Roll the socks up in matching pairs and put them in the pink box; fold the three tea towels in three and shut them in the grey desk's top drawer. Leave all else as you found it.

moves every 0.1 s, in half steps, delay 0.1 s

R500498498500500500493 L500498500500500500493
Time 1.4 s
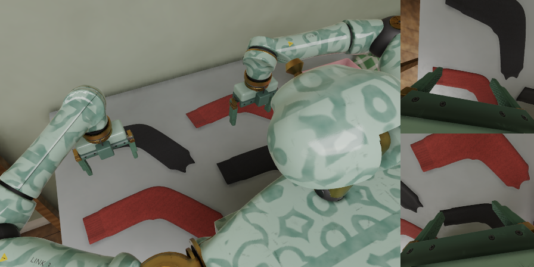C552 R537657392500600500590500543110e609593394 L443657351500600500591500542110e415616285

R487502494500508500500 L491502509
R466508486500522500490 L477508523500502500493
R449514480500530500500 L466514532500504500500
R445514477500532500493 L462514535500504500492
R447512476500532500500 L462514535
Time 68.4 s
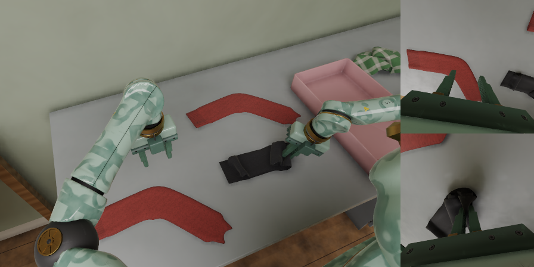C552 R566683375468594510590533473009e654614362 L472654352500600500592500540052e448614286

R494482499493496477500
R496482499495496476500
R496484499495496476500
R494486499495494478500
R492488499495492478500
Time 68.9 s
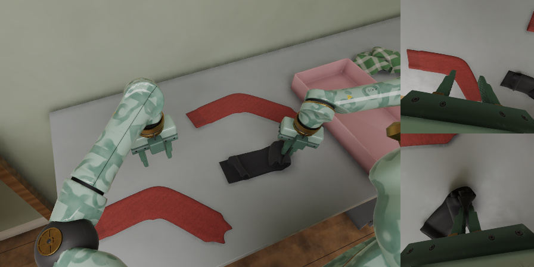C552 R565679374490599503597511476008e640607367 L472654352500600500592500540052e448614286

R492490497495490478500
R490490497498490480500
R490488497498490480500
R490488497497490478500
R490490497497490478500
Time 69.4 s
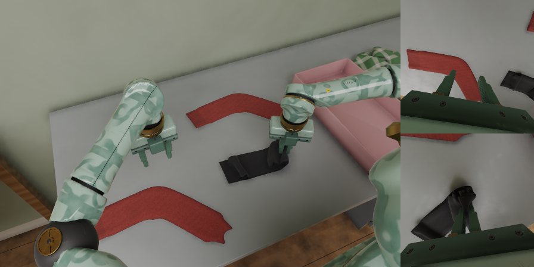C552 R562677374508600499598492485008e626602369 L472654352500600500592500540052e448614286

R490490499497490478500
R492488499497490478500
R492488497498490480500
R490494497500488480500
R490498497500488480500
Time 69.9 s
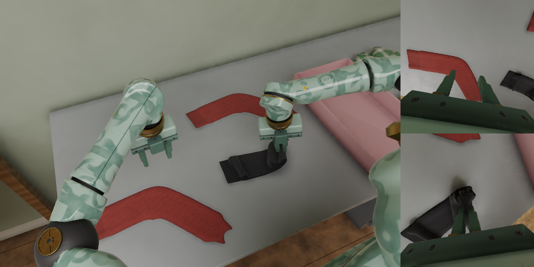C552 R559674374527596498596473494008e612598369 L472654352500600500592500540052e448614286

R488500498501488480500
R490500497501488480500
R488500498501486480500
R488500498502486482500
R488502498502488482500
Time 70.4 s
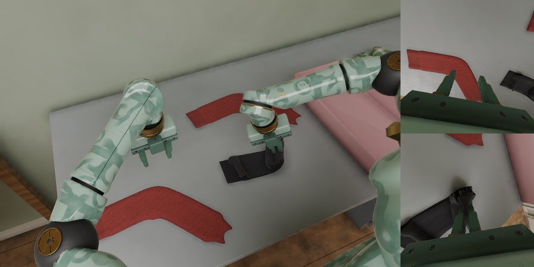C552 R556675373544590503590456504008e598596365 L472654352500600500592500540052e448614286

R490500497501488480500
R488500498501488480500
R488500498502486482500
R488506498502486484500
R486512498504484485500
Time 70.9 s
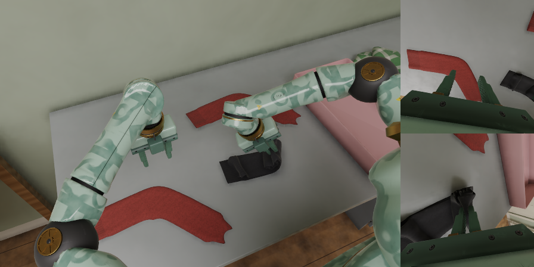C552 R553675373557581510580442514008e584597360 L472654352500600500592500540052e448614286

R485516496504484485500
R485514496504484485500
R484514498504484485500
R484514498502484488500
R490508497501490492500
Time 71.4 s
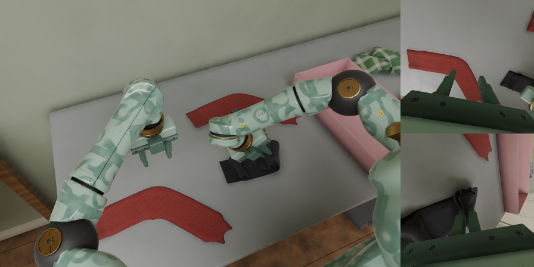C552 R549679372566572521569431522008e573601353 L472654352500600500592500540052e448614286

R498502498
hold
hold
R508492499502502498500
R516486498
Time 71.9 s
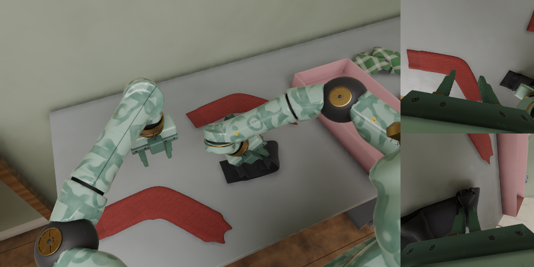C552 R548680372567571523567429524008e572601353 L472654352500600500592500540052e448614286

R520482500501504496500
R522482499501506494500
R524486501503508492500
R529492502505508489500
R531496504504508487500
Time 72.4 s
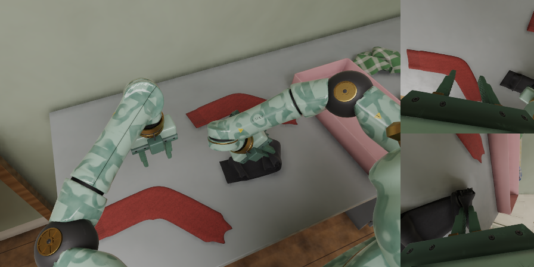C552 R554676372571567521564426519008e574598354 L472654352500600500592500540052e448614286

R531498504503508490500e507510507
R520506501501506494500e507518509
R510514501e505522507
R502512500e500516504
hold
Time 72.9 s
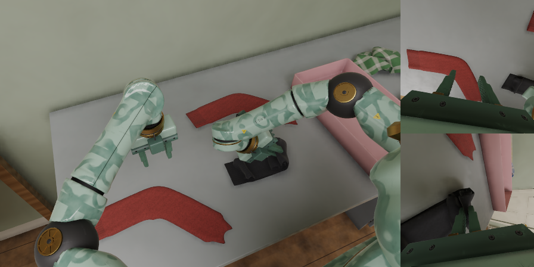C552 R559678373576562519560421514008e575602355 L472654352500600500592500540052e448614286

hold
hold
hold
R496500499500498498500
R490498497
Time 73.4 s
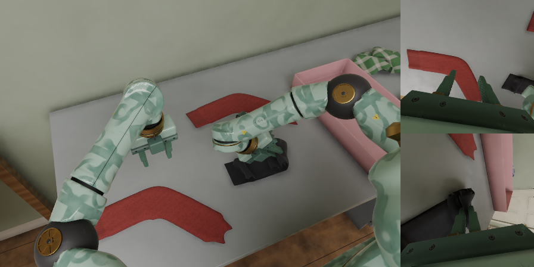C552 R559678373576562519560421514008e575602355 L472654352500600500592500540052e448614286

R485498496500496500500
R485498496500496500500
R485498496500494500500
R485500496
R485502496500496502500
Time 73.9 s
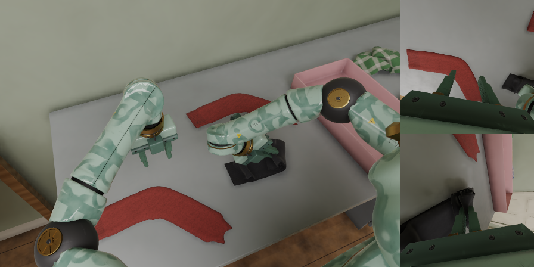C552 R555678372576561522559421517008e572602353 L472654352500600500592500540052e448614286

R485504496499496504500
R486504498499494506500
R486506498497494506500
R485506496497494506500
R487506496499496506500
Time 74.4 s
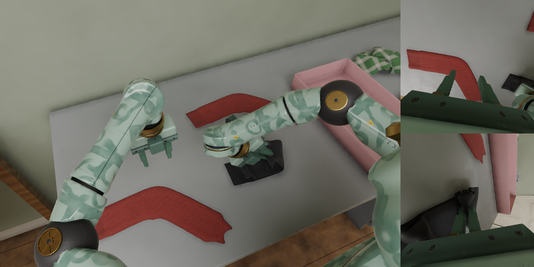C552 R550680372572565524562424521008e571603352 L472654352500600500592500540052e448614286

R492502497
hold
hold
hold
R496500499499498504500
R492502497497498506500
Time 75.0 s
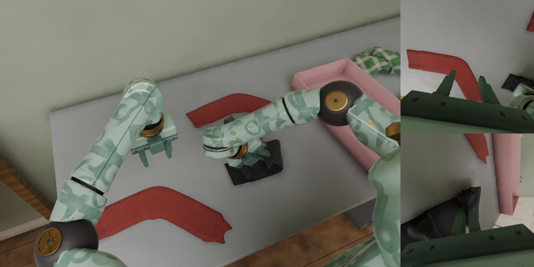C552 R549680371570567525563426522008e571603352 L472654352500600500592500540052e448614286

R489502495497500508500
R491502495497500508503
R496498497
R502496500498500502510
R506494501500500500500
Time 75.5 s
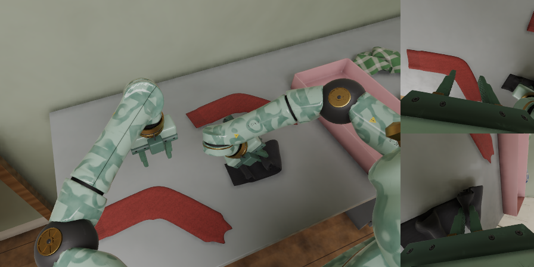C552 R547680371566571524567430524022e572603353 L472654352500600500592500540052e448614286

R506492499
R494488497499500504500
R481484492497500508500
R474482489495500511500
R474482489496500513506
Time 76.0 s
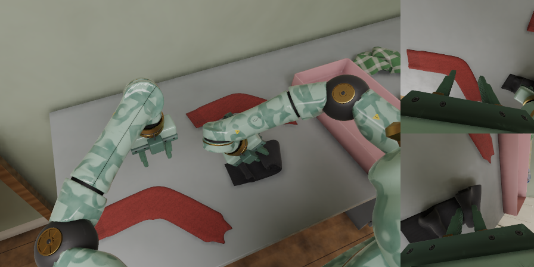C552 R545677370563575522570433525022e573600353 L472654352500600500592500540052e448614286

R485484494494500519500
R500486498493502525511
R506486503492502529500
R506486503490502530509
R506486501490502530500e571500536
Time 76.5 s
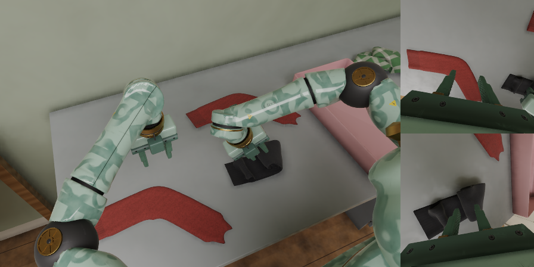C552 R543673370545588516583452528039e585596360 L472654352500600500592500540052e448614286

R506486499492504529505
R506484499492504529500
R506486501492504529500
R514494502492506529500
R525504505492508529500
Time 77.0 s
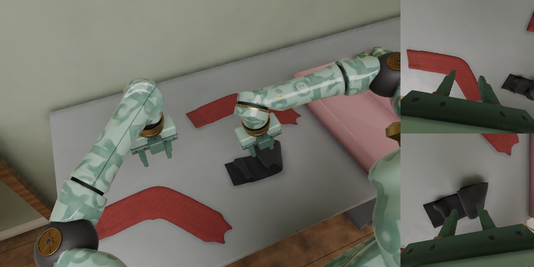C552 R545670370521597508593477528044e604598367 L472654352500600500592500540052e448614286

R531506506492510531500
R531506506492512531500
R529506506492512531500
R527506507492512531500
R529506506492512533500
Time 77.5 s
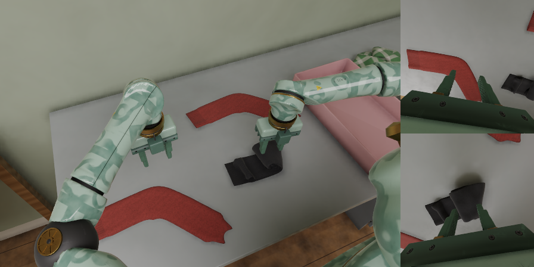C552 R553672372493600500598506519044e628605369 L472654352500600500592500540052e448614286

R527506505492512531500
R519502504494508519500
hold
hold
hold
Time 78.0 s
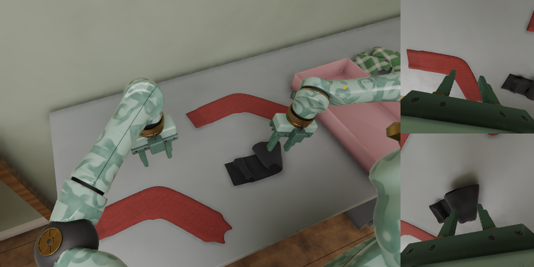C552 R556673373479598497597521513044e640610367 L472654352500600500592500540052e448614286

R485502490503494492489
R468506482506488481478
R457506479507486475500
R459506481507486475467
R461504481505486477500
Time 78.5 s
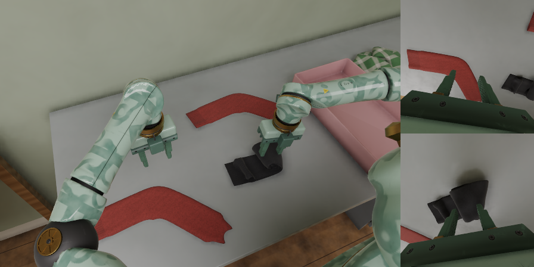C552 R549674369494600500597506522020e624606370 L472654352500600500591500540052e448614286

R461504479505484477479
R459504479507486477500
R461506481507486477500
R476514489
R491524495501496496500
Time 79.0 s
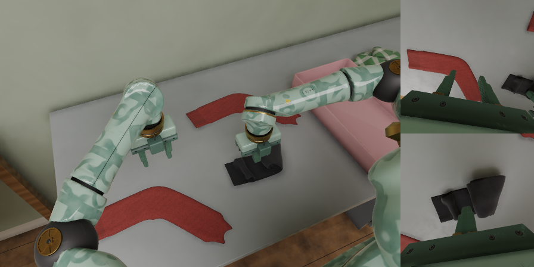C552 R539676365513599505593486533000e603603368 L472654352500600500592500540052e448614286

R500530498
R500528498
R498528498
R498528498
R489518495
